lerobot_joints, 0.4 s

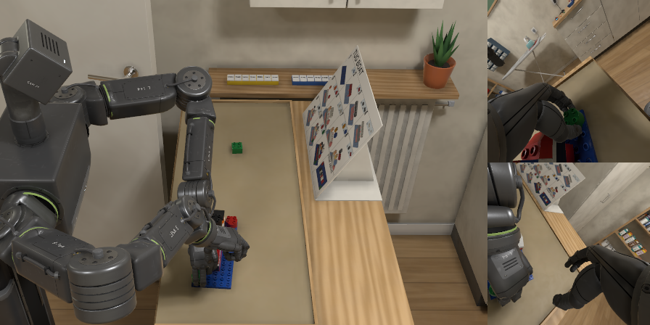R joints 124 46 -127 132 62 -49 75, 450 -109 163, 0 0 -100, 92 39 0, 50, tips 12 7 104, 20 70 106, 5 70 105, -9 34 55, -18 33 50. L joints 91 24 -116 115 64 -31 24, 385 -51 33, 0 0 -100, -19 98 0, 24, tips 13 -18 104, 20 -55 105, 5 -55 105, -9 -36 47, -19 -35 43. Torso joints 726. Base. Camera 471 -1004 1172, 1 77 -64, 100 -1 1
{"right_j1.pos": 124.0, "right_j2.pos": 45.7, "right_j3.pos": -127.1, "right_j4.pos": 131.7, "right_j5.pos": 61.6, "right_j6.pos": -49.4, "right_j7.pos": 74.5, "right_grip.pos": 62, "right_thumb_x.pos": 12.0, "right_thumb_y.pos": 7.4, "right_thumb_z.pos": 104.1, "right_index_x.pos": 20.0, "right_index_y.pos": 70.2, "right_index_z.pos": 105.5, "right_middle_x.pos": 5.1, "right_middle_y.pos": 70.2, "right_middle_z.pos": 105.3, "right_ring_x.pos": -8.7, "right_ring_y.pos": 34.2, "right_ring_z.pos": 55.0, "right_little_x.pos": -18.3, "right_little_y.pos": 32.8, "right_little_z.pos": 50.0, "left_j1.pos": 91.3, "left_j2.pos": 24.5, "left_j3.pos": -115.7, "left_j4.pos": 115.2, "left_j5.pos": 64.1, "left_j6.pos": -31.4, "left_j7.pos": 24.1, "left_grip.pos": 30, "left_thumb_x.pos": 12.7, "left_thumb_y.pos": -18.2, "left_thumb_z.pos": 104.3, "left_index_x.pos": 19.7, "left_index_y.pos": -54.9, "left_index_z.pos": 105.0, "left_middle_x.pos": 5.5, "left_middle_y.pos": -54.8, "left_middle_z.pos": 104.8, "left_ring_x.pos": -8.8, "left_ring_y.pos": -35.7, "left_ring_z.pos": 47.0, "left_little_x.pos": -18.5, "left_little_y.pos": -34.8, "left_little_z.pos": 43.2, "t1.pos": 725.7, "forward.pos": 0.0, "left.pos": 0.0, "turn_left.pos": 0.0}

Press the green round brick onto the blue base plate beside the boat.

{"right_j1.pos": 124.0, "right_j2.pos": 45.7, "right_j3.pos": -127.2, "right_j4.pos": 131.4, "right_j5.pos": 61.9, "right_j6.pos": -49.2, "right_j7.pos": 74.1, "right_grip.pos": 62, "right_thumb_x.pos": 12.1, "right_thumb_y.pos": 6.9, "right_thumb_z.pos": 104.1, "right_index_x.pos": 20.1, "right_index_y.pos": 70.4, "right_index_z.pos": 105.5, "right_middle_x.pos": 5.1, "right_middle_y.pos": 70.4, "right_middle_z.pos": 105.3, "right_ring_x.pos": -8.8, "right_ring_y.pos": 34.4, "right_ring_z.pos": 54.3, "right_little_x.pos": -18.1, "right_little_y.pos": 33.2, "right_little_z.pos": 49.8, "left_j1.pos": 90.0, "left_j2.pos": 24.1, "left_j3.pos": -116.2, "left_j4.pos": 114.0, "left_j5.pos": 63.1, "left_j6.pos": -30.9, "left_j7.pos": 23.9, "left_grip.pos": 11, "left_thumb_x.pos": 16.7, "left_thumb_y.pos": -52.8, "left_thumb_z.pos": 90.4, "left_index_x.pos": 17.6, "left_index_y.pos": -40.5, "left_index_z.pos": 100.1, "left_middle_x.pos": 4.6, "left_middle_y.pos": -38.2, "left_middle_z.pos": 97.1, "left_ring_x.pos": -8.9, "left_ring_y.pos": -35.9, "left_ring_z.pos": 46.7, "left_little_x.pos": -18.2, "left_little_y.pos": -34.8, "left_little_z.pos": 43.5, "t1.pos": 725.1, "forward.pos": 0.1, "left.pos": 0.1, "turn_left.pos": 0.0}
